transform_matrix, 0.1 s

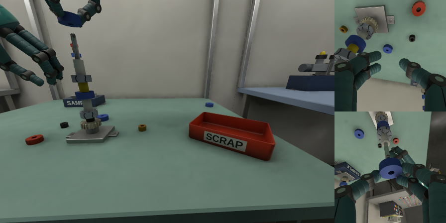R 526 65 280, 16 45 -88, -85 52 11, 27, tips 0 -23 145, 12 26 147, -12 17 145. L 550 147 153, 35 -36 -87, 43 88 -19, 29, tips 0 24 145, 12 -23 147, -12 -23 147. Base. Head -19 18. Camera 183 -30 163, 90 -31 -30, -32 -95 0
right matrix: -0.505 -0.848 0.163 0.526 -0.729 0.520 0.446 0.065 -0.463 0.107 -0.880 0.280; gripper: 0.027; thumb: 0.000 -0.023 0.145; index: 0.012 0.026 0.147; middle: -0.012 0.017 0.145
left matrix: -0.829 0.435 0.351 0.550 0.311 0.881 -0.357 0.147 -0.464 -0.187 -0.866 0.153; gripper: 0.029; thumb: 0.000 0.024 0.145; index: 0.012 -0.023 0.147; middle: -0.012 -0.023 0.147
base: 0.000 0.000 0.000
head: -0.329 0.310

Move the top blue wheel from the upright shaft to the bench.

right matrix: -0.506 -0.847 0.165 0.536 -0.728 0.521 0.446 0.049 -0.463 0.106 -0.880 0.289; gripper: 0.013; thumb: 0.000 -0.016 0.143; index: 0.012 0.015 0.145
left matrix: -0.830 0.435 0.348 0.519 0.312 0.881 -0.356 0.140 -0.462 -0.187 -0.867 0.177; thumb: 0.000 0.023 0.145; index: 0.012 -0.023 0.146
head: -0.326 0.309
